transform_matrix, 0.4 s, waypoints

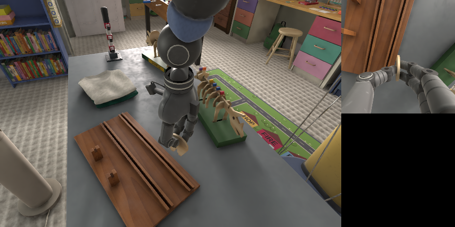R 818 7 110, -4 -5 -100, -75 -66 6, 0, tips 0 -12 176, 15 10 177, -15 10 178. Camera 913 325 500, -17 -72 -67, -98 21 2
matrix: 0.665 -0.746 -0.044 0.818 -0.747 -0.663 -0.046 0.007 0.005 0.063 -0.998 0.110; gripper: 0.000; thumb: 0.000 -0.012 0.176; index: 0.015 0.010 0.177; middle: -0.015 0.010 0.178

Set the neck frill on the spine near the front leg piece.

matrix: 0.889 -0.456 -0.032 0.742 -0.457 -0.887 -0.065 -0.027 0.001 0.072 -0.997 0.163; thumb: 0.000 0.008 0.165; index: 0.015 -0.006 0.170; middle: -0.015 -0.006 0.170
